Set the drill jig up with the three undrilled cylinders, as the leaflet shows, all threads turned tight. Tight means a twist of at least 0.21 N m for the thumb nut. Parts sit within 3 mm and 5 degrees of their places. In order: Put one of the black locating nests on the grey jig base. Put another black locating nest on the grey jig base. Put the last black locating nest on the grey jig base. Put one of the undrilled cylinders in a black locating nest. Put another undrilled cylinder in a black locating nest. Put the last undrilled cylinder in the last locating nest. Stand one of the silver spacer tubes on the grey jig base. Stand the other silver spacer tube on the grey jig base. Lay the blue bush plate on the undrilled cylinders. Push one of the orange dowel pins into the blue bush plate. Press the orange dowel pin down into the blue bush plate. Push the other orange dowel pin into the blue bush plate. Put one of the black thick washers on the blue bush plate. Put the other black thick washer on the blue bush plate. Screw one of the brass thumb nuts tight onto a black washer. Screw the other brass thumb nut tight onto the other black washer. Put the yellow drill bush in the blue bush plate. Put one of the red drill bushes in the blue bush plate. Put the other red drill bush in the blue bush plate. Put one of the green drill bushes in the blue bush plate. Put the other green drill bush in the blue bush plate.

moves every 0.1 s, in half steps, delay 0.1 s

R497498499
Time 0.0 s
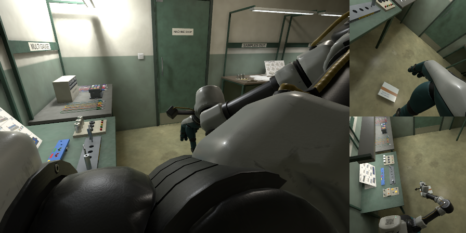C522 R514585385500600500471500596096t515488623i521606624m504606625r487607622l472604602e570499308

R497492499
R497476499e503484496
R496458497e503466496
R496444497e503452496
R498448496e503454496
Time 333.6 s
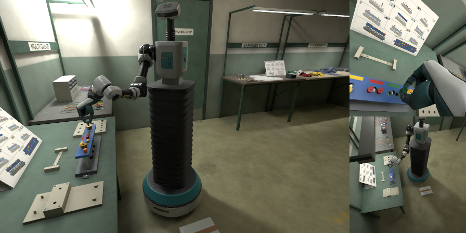C522 R383595465498600501400498502003t515533624i516557626m506545563r489542556l478542551e442569533

R504528503
R502510504
hold
hold
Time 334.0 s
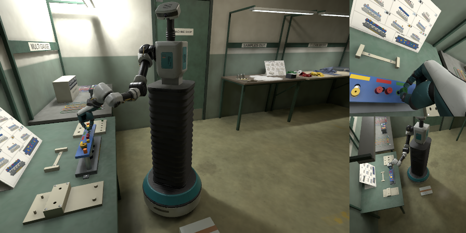C522 R384603461497600500400497508003t515533624i516557626m506545563r489542556l478542551e442568533

hold
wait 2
R503496505
hold
hold
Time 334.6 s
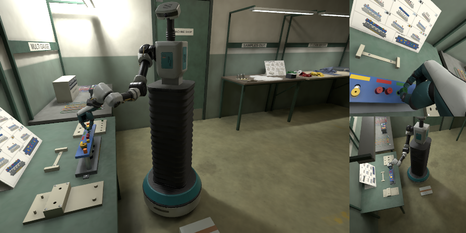C522 R384603461497600500400497508003t515533624i516557626m506545563r489542556l478542551e442568533

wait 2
R503500501
R503504501
R501508502
R501508502
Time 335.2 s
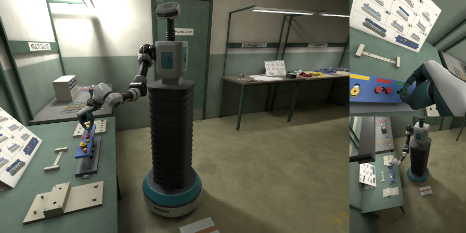C522 R384604462497600500400497508003t515533624i516557626m506545563r489542556l478542551e442569533

R501506502
R504506503
R504508503
R504508503
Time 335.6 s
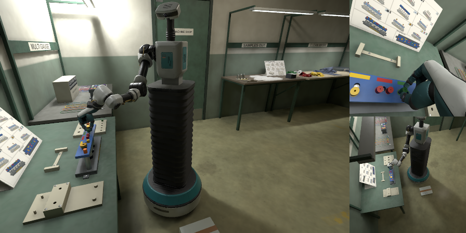C522 R384606462497600500400497508003t515533624i516557626m506545563r489542556l478542551e441569533

R503508501
R503508501
R503504501
hold
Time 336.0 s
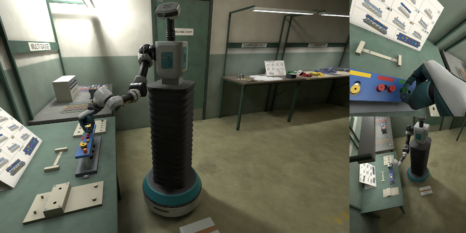C522 R384608462497600500400497508003t515533624i516557626m506545563r489542556l478542551e442569534

Rt502508497i501493497r500501500
hold
hold
Rt501504499i501496499
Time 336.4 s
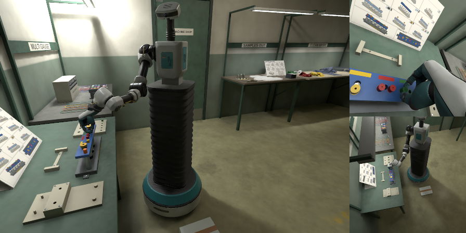C522 R384609462497600500400497508003t515533624i516557625m506545563r490543556l478542550e442570534

Rt500500501i500500501r500499500
Rt500498500i500502500
Rt499496500i499503500
Rt500493500i499508499m500500502r500499502l500499501
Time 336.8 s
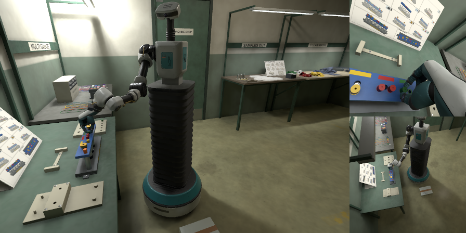C522 R384609462497600500400497508005t515532624i516559626m506545563r490542556l478542550e442570534

Rt500495500m500501504r500497503l500499503
Rt500498500m500499507r500499506l501498506
Rm500499504l501499504
R503486501m500498505r500499503
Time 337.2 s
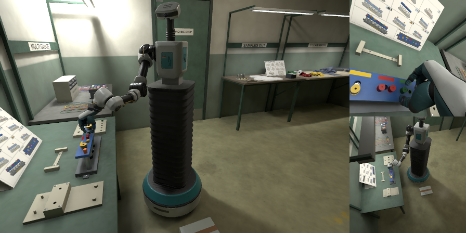C522 R384609462497600500400497508015t515526624i515567625m506545567r490540560l478540554e442570534

R503466501m500499504r500500502l500500502
R500448513r500501503
R496440533m500500502r500501503
R489456563m500501502r500500502l500500502
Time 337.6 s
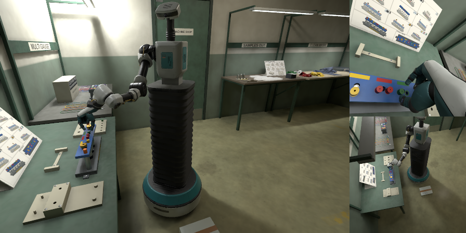C522 R384604462497600500400497508014t515526624i515567625m506543573r490540564l478540557e442569534

R482480591
R478506613502500499500
R477516616l501499501
R479520615
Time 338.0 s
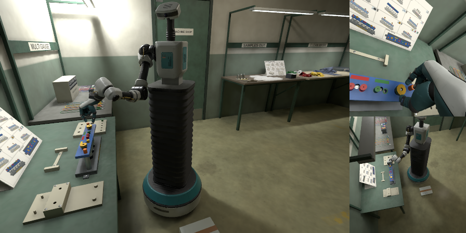C522 R381599475497600500400497508014t515526624i515567625m507544574r490540566l478540559e441579544

R478520613
R478520613
R478520613501500497500
R478520613
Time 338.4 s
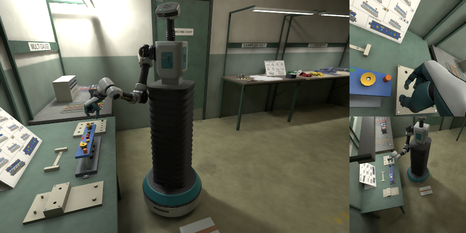C522 R375604501498600500400498508014t515526624i515567625m507544574r490540566l479539560e437590562

R478518613
R478518613
R478518613
R478520613
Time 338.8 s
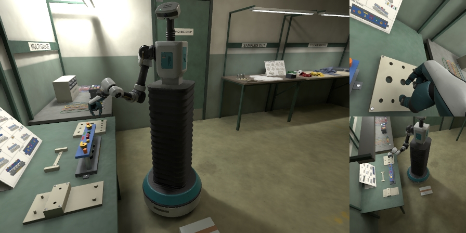C522 R370608523499600500400499508014t515526624i515567625m507544574r490540566l479539560e428594586

R478522613
R479528606
R482538591
R489546563501500497500
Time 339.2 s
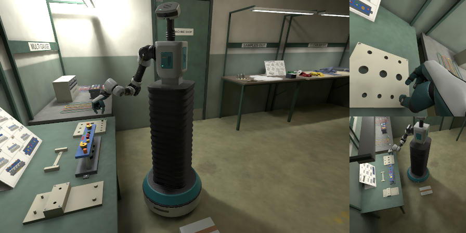C522 R365613545499600500400499508014t515526624i515567625m507544574r490540566l479539560e413585619

R497546530
R501536506
hold
R502504495
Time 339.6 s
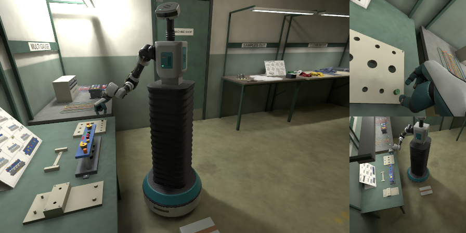C522 R364622554500600500400500508014t515526624i515567625m507544574r490540566l479539560e409577631

hold
hold
hold
hold
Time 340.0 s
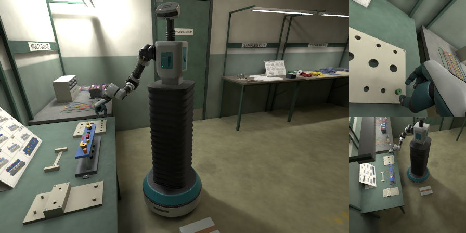C522 R364623554500600500400500508014t515526624i515567625m507544574r490540566l479539560e410578630

R500498496
R501498493
hold
hold
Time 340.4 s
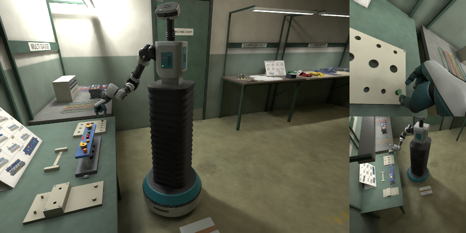C522 R364623554500600500400500508014t515526624i515567625m507544574r490540566l479539560e410579630

hold
R502510499
R500522500
R500528500
R502526499
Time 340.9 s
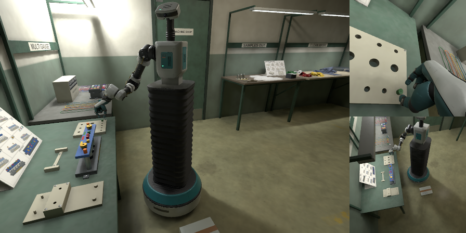C522 R364625554500600500400500508014t515526624i515567625m507544574r490540566l479539560e412580629

R504522498
R502516499
hold
R501502497
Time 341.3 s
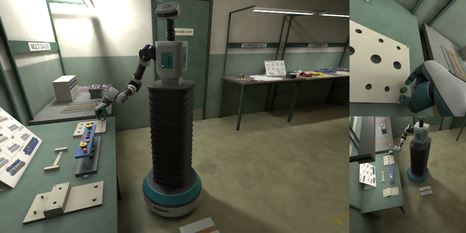C522 R364630554500600500400500508014t515526624i515567625m507544574r490540566l479539560e415582628

hold
hold
hold
Rt500504500i500496500
hold
